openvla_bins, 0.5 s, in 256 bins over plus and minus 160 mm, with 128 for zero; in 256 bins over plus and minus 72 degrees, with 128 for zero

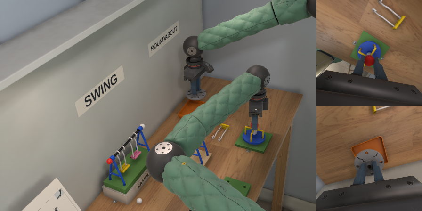R 165 -67 1614, 10 82 56, -57 51 -65, 20. L 373 72 1430, 10 83 55, 22 -56 80, 27. Base. Camera 980, -10 -82 -56

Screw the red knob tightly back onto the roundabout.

128 128 128 128 128 128 29 128 128 128 139 215 186 39 128 128 128
